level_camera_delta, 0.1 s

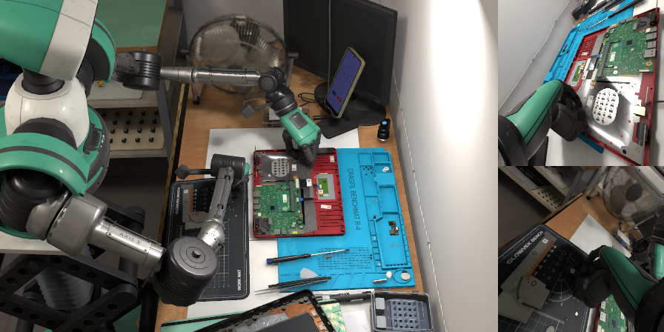R -121 1237 1227, 0 100 0, -1 0 100, 6, tips 18 32 107, 18 61 108, 6 45 62, -10 43 56, -22 41 51. L 57 1239 1340, 1 100 0, -69 1 73, 1, tips 17 -35 106, 18 -58 107, 7 -44 74, -10 -40 66, -21 -39 60. Base. Camera 1246, -4 68 73, 100 6 0

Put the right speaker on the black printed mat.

R501503500500500500494t500506497i501494497m500500500r500500500l501500501 L500506500500500501505t500502501i498495503m500500500r500500500l501500500
